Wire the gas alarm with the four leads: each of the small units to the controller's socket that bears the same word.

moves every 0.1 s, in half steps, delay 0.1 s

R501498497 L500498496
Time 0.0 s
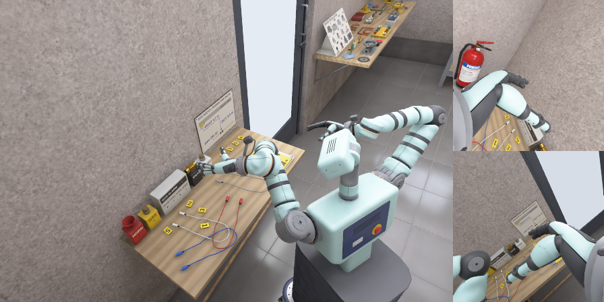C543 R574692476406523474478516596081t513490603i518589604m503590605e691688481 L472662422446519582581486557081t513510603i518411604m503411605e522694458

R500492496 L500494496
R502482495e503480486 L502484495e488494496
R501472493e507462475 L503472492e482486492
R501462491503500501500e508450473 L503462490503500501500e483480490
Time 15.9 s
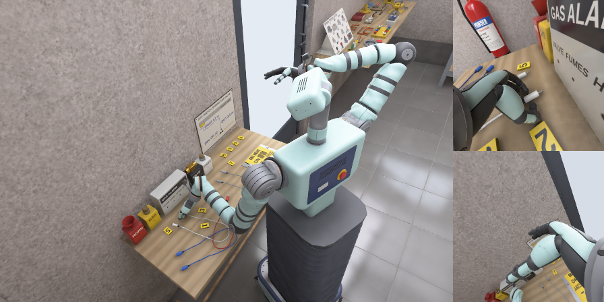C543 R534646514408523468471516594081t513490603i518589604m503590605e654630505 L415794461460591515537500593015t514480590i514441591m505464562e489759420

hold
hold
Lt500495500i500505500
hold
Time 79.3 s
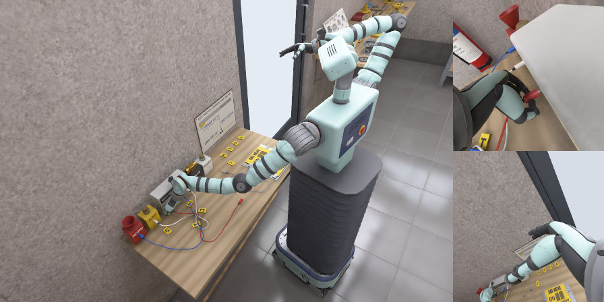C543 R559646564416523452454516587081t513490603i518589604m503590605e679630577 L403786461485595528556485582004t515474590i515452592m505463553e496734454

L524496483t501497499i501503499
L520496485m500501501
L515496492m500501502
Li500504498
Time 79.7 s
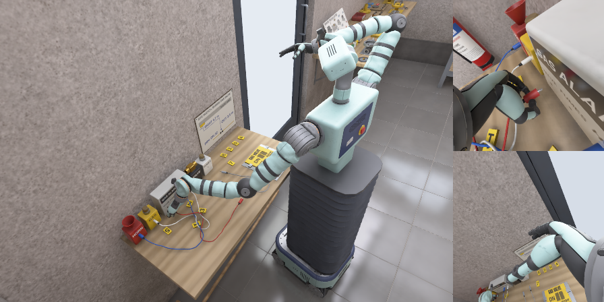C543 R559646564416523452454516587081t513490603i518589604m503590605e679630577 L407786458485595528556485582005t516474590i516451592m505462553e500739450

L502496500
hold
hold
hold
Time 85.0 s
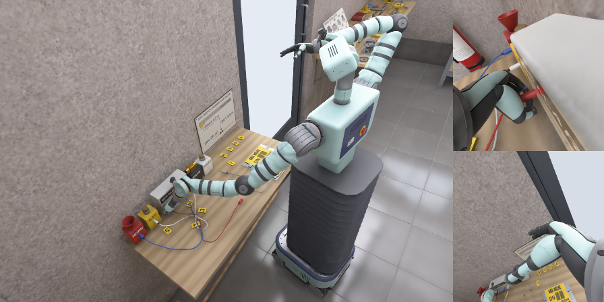C543 R559646563415523452454516587081t513490603i518589604m503590605e679630577 L400786464475590536559485579001t512470589i515452592m505462552e498736453

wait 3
L499494506t503489495i503512493
L504496498500500500500t500501500i500501500
L504496498498500498500i500499500
Lt499501500i500499500
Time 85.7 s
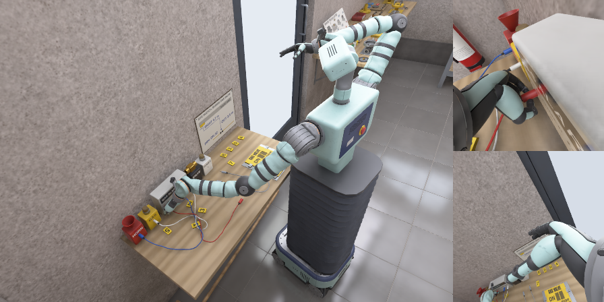C543 R559646564415523452454516588081t513490603i518589604m503590605e679630577 L400786463475590536559485579004t513473589i515451593m505462553e498737452

Lt500501499i500499499
L504492499t500502500i500498499
L506476497t500509501i499490499m500501503
L507456495502502502500t501511502i499488499m500502506e507502477
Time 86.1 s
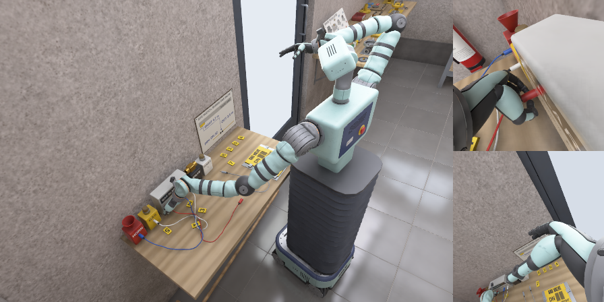C543 R558646564415523452454516587081t513490603i518589604m503590605e679630577 L400785463476590535559485579006t512474589i515448592m505462553e498737452

L517440488500514502500t501508502i499490499m500502506
L532432480498526502500t501502500i499497499m500501506
L549440476498532502500t501499500i500501500m500500504
L566454478498536502500m500499503
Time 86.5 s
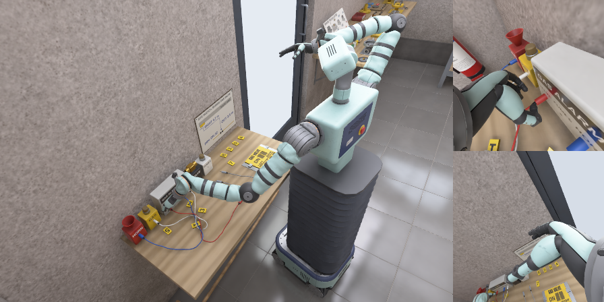C543 R558646564416523452454516587081t513490603i518589604m503590605e679630577 L405773460479590538569486571019t513483591i514438591m505464560e502739444

L575468486498538502500
L580480494498538502500
L582490498498540502500
L585494501498540502500
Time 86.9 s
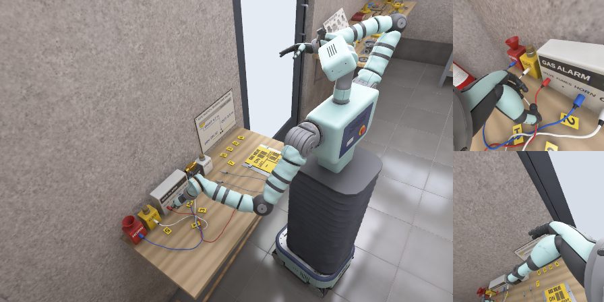C543 R559646564416523452454516587081t513490603i518589604m503590605e679630577 L422767458488591541587490548018t514482591i514440591m505463562e515743430

L585496503498538502500
L583496504498538502500
L583498506500540502500
L583498506500540502500
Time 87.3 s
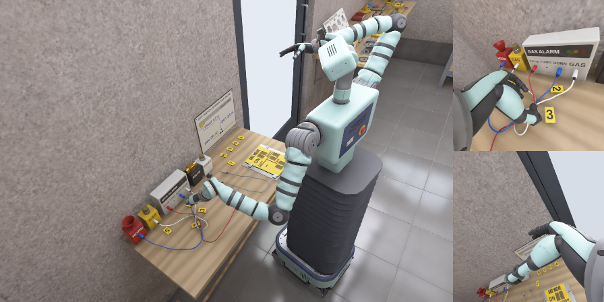C543 R559646564416523452454516587081t513490603i518589604m503590605e679630577 L441767458498591541597493521018t514482591i514440591m505463562e529744418

L583498504500538502500
L583498504500538502500
L583498506500538502500
L581500506500538502500
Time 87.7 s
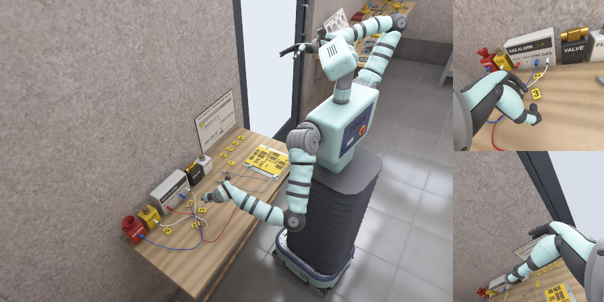C543 R559646564416523452454516587081t513490603i518589604m503590605e679630577 L462767459508592539599496489018t514482591i514440591m505463562e546740407

L581504506500540502500e558486477
L582508508502538502500
L574516511502536502500
L560526511502534502500
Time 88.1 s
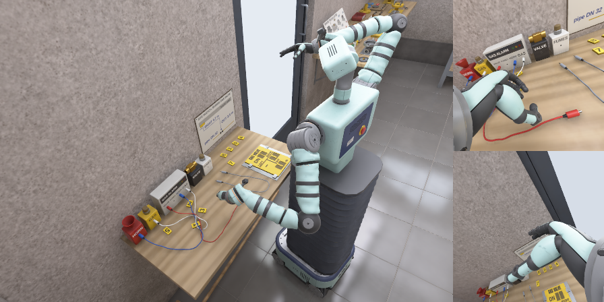C543 R559646564415523452454516587081t513490603i518589604m503590605e679630577 L478769460516592536593498464018t514482591i514440591m505463562e555738403

L539534509502528502500
L521534509502520502500
L509528509500510500500
L503520508
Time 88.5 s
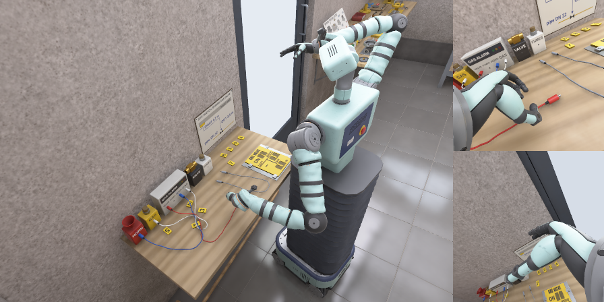C543 R559646564415523452454516587081t513490603i518589604m503590605e679630577 L486777462521592534585500447018t514482591i514440591m505463562e561739404

L501508504
L500500502
hold
hold
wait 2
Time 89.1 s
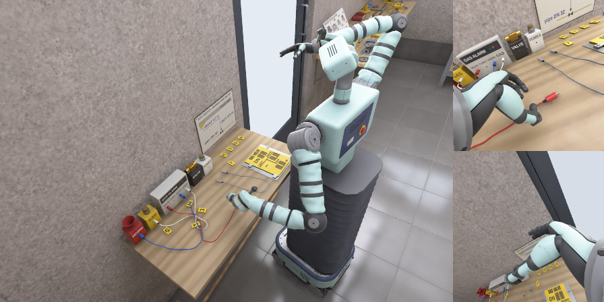C543 R559646564415523452454516587081t513490603i518589604m503590605e679630577 L486779463521592533585500447018t514482591i514440591m505463562e562739405

hold
L498498502e499506506
L498500502
hold
hold
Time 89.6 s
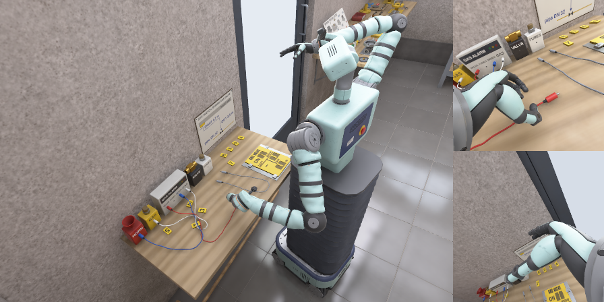C543 R559646564415523452454516587081t513490603i518589604m503590605e679630577 L486779463521592533585500447018t514482591i514440591m505463562e562740405

hold
L503508512
L507520525
L510530535
L511536539
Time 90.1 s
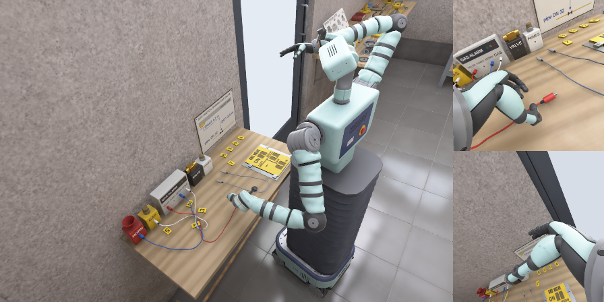C543 R559646564415523452454516587081t513490603i518589604m503590605e679630577 L487782466521592533585500447018t514482591i514440591m505463562e563743409

L510538531
L507536521
L503532512e509516523
L502526504e508512519
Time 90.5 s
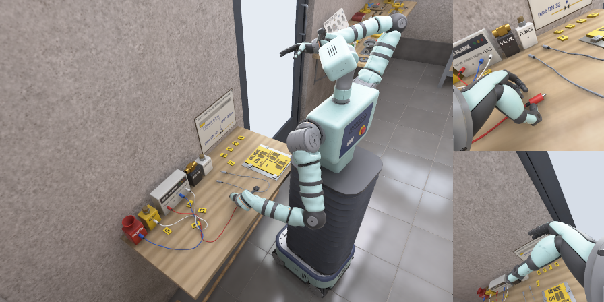C543 R559646564415523452454516587081t513490603i518589604m503590605e679630577 L488790472521592533585500447018t514482591i514440591m505463562e564747413

L500516502
L500508500
L500504500
hold
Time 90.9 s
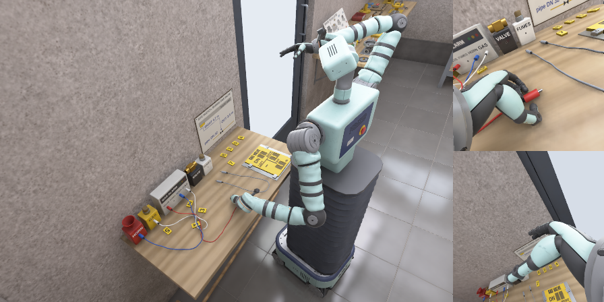C543 R559646564415523452454516587081t513490603i518589604m503590605e679630577 L489795473521592533585500447018t514482590i514440591m505463562e565749416

Lt500499500i500502500
Lt500495499i501506499m500500498
Lt500492498i501509497m500500497
Lt500492498
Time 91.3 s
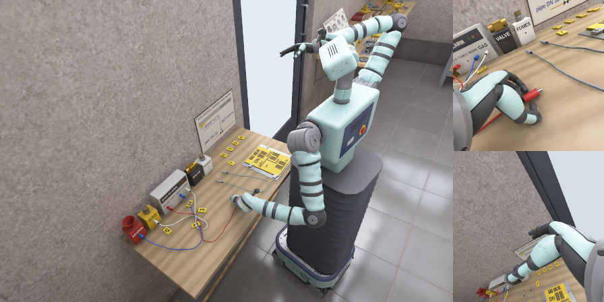C543 R559646564415523452454516587081t513490603i518589604m503590605e679630577 L489795473521592533585500447016t514481590i514442591m505463561e565749416

L500498502t500493499i501505499m500500497
L500484502i500503500m500500497
L498470500t500498500
L498456500500490500500t500500501i500501501m500500497
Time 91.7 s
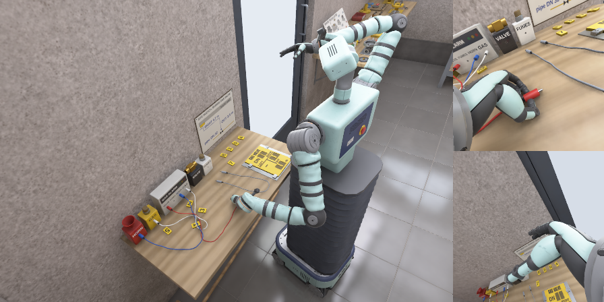C543 R559646564415523452454516587081t513490603i518589604m503590605e679630577 L489793473521592533585499447005t514473589i515448589m505463557e564748415

L497444504500480500500
L495438505498472498500t500499500i500502500e511506509
L493436507498466496500t500497499m500499499
L489436509498462496500i501503499m500499499
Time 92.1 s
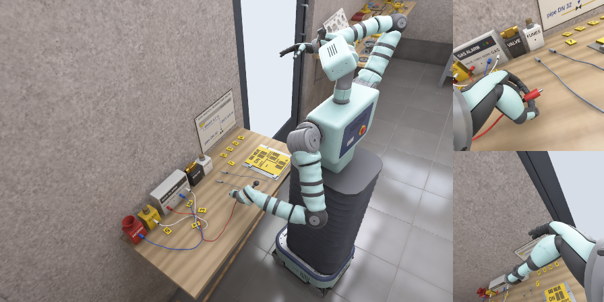C543 R559646564415523452454516587081t513490603i518589604m503590605e679630577 L488781473516592535593498463005t514474590i515449590m505463555e566749416

L483438512498462496500t501496498m500499498
L472446518498462496500t501496498i501504498
L463456525498462496500t501495498i500505498e453530546
L456468532498462496500e445534561
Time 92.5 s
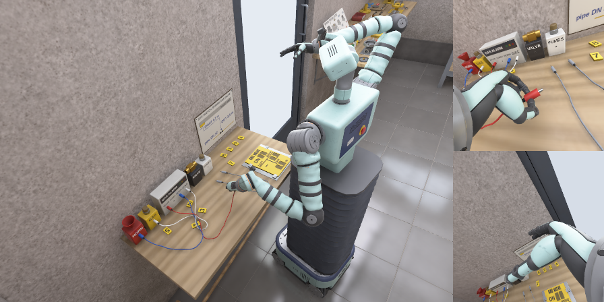C543 R559646564415523452454516587081t513490603i518589604m503590605e679630577 L484770476509592537599495488004t515473589i516449590m505462553e562751420

L450482535498464496500t501494498i501506498e442532568
L448494535499464496500
L448500535499462496500t501493498
L450508535498462496500
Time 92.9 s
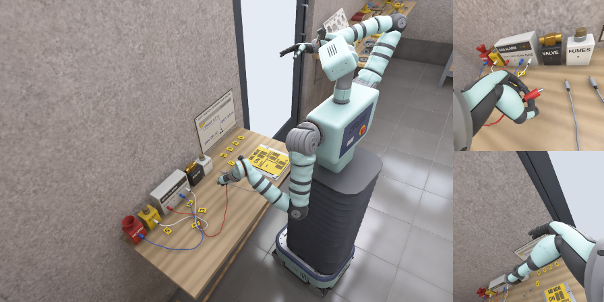C543 R559646564415523452454516587081t513490603i518589604m503590605e679630577 L471766484500593538598492520004t515472589i516450590m505462553e547760439

L452514536498462496500
L454520534499462496500e458502550
L456526534499464496500e458496536
L457530530500464498500e468498546
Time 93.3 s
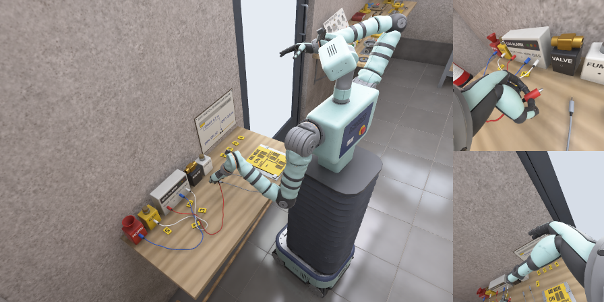C543 R559646564415523452454516587081t513490603i518589604m503590605e679630577 L461769491494593536589489544004t515472590i516450591m505462553e540761450

L461534529502464498500e469496542
L467534526502468498500e470494530
L472532520502470498500e475494529
L478530517502474498500e484494532
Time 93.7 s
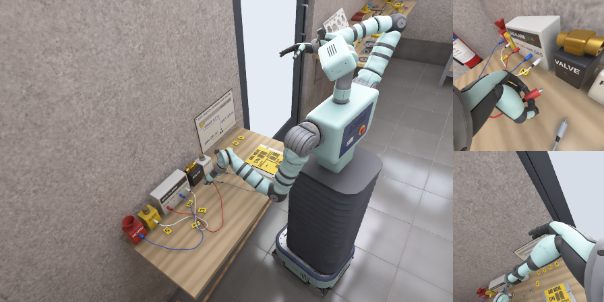C543 R559646564415523452454516587081t513490603i518589604m503590605e679630577 L451778498486593533572486568004t515472590i516450591m505462553e532759460

L484526514500478498500e488494530
L487520512500484498500
L487518510500492500500t501495498
L491514505500496500500t500497499i500504498
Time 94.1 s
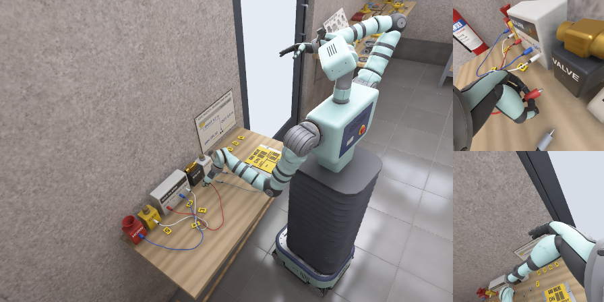C543 R559646564415523452454516587081t513490603i518589604m503590605e679630577 L447784501483593532560485578004t515472590i516450591m505462553e529758465

L494506503t500498500i500503499m500500501
L498500502
L500498500t500497499m500501502
hold
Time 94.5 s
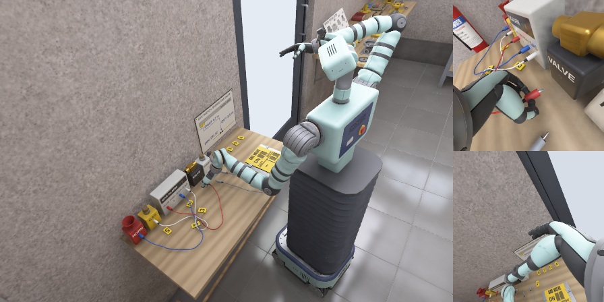C543 R559646564415523452454516587081t513490603i518589604m503590605e679630577 L445786502483593531559485579005t514473591i515450591m505462553e528758466

hold
hold
hold
hold
L504496498
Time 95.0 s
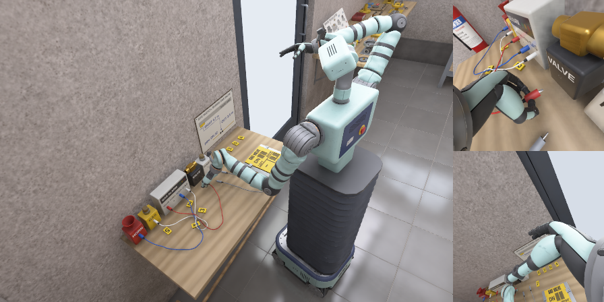C543 R559646564415523452454516587081t513490603i518589604m503590605e679630577 L445786502483593531559485579004t514473591i515450591m505463555e528758466

hold
hold
hold
L493496505500498500500
L483494510500496500500
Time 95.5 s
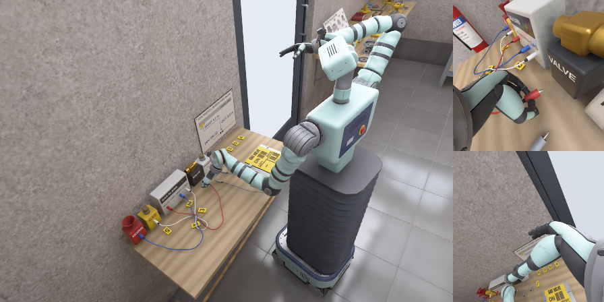C543 R559646564415523452454516587081t513490603i518589604m503590605e679630577 L446786502483593531559485579004t514473591i515450591m505463555e528758466

L479494513500496500500
L478494517500496500500
L480494515500496498500
L481494512
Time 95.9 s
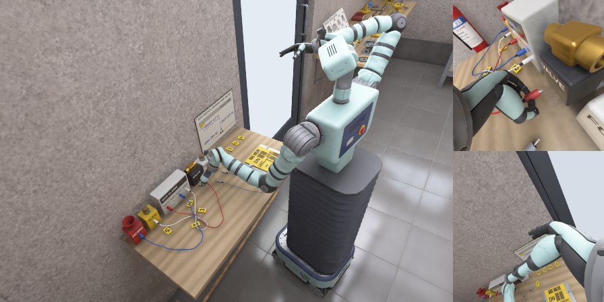C543 R559646564415523452454516587081t513490603i518589604m503590605e679630577 L441785505482593531557485581004t514473591i515450591m505463555e524756470

L485496510500498500500
L491496507
L495496505
hold
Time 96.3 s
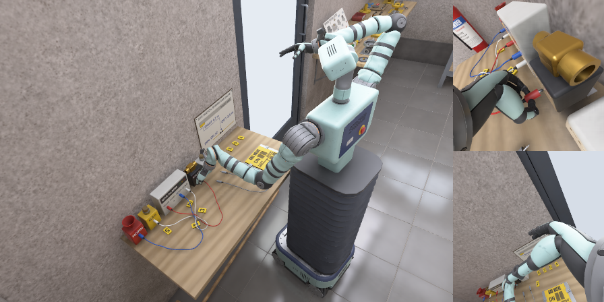C543 R559646564415523452454516587081t513490603i518589604m503590605e679630577 L438785507482594530556484582004t514473591i515450591m505463555e520754473

L498496500
Lt502496498i501504498
hold
hold
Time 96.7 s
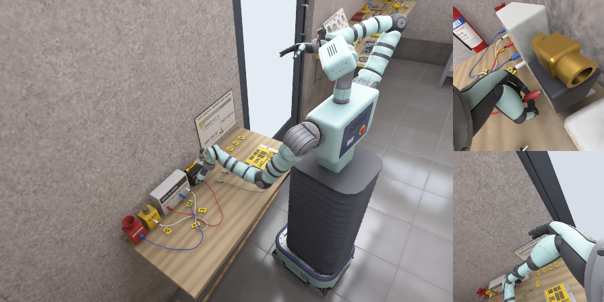C543 R559646564415523452454516587081t513490603i518589604m503590605e679630577 L437785508482594530556484582004t514473590i515450591m505463555e520753473

L500498502502500504500t502491497i501508496
L501498504505500507500t503485493i503514492
L499496506505498509500t504479487i505519486
L497496506507498509500t504478486i505520485m500499499
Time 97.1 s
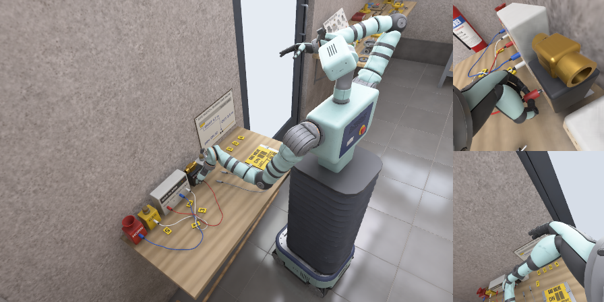C543 R559646564415523452454516587081t513490603i518589604m503590605e679630577 L437785508480593532556484581003t514472590i515450591m505463555e521754472

L495496509507498509500e497502488
L493494511505498507500t504479487m500499498
L491494511502500504500
L492494513
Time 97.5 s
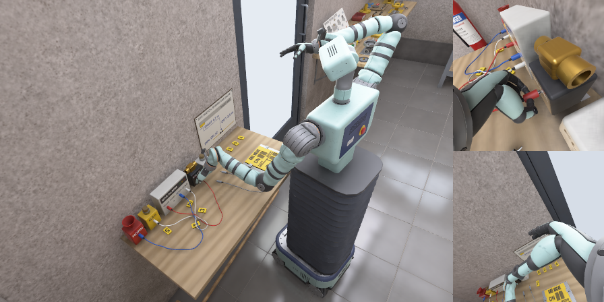C543 R559646564415523452454516587081t513490603i518589604m503590605e679630577 L436785509473590535555485582002t513471589i515450591m505462553e521755470

L490496515
L488496516
L490496515
Lt506479486i505520486
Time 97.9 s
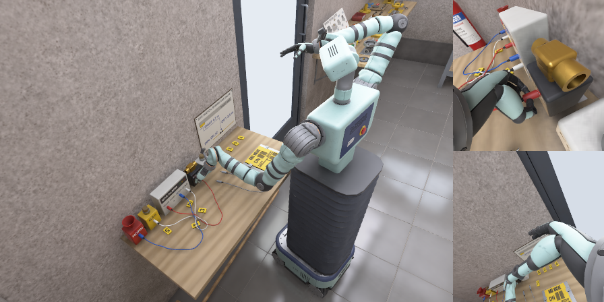C543 R559646563415523452454516587081t513490603i518589604m503590605e679630577 L435785510473590535555484582002t512470589i515450591m505462553e520754471

hold
hold
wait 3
L499496504t503489494i502512494
L502496498502500500500t500501500i500501500
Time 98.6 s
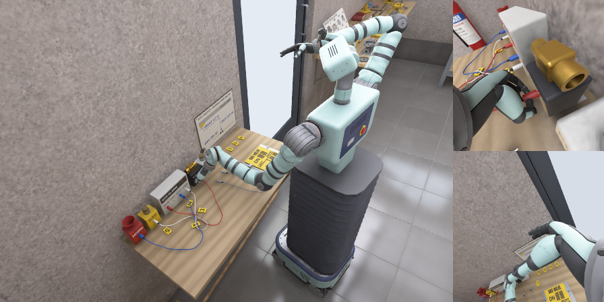C543 R559646563415523452454516587081t513490603i518589604m503590605e679630577 L435785510473589535555484582002t512470589i515450591m505462553e520754471

L504498498i500499500
Lt500501500i500498500
Lt500501500i500498500
L502494498t500502500i500498500
